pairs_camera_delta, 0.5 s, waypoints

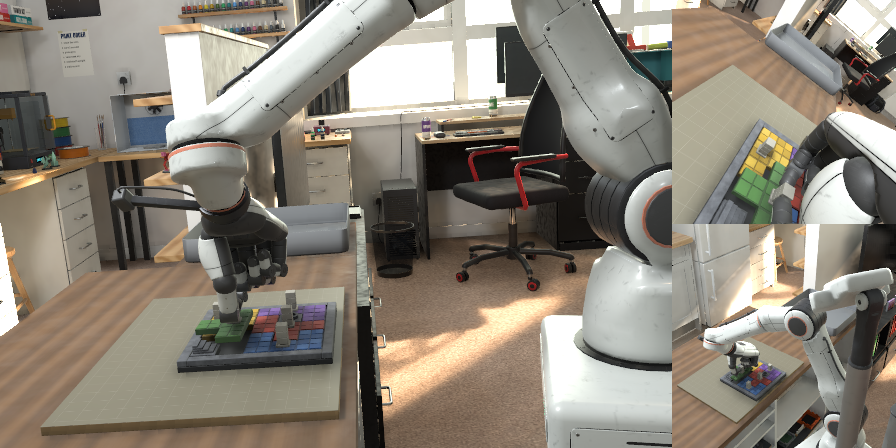R -140 132 991, 8 97 24, 6 -25 97, 0, tips 24 49 154, 26 79 157, 9 62 97, -14 58 87, -29 54 77. Camera 389, -7 -97 -21

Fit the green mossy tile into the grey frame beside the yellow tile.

position x=+0 y=+7 z=+1 rotation rx=-0.3 ry=-0.7 rz=+0.8 grip=+1 thumb thumb_x=+1 thumb_y=+15 thumb_z=-6 index index_x=+3 index_y=-14 index_z=-8 middle middle_x=+0 middle_y=+0 middle_z=+1 ring ring_x=-1 ring_y=+0 ring_z=-1 little little_x=+1 little_y=+0 little_z=+0
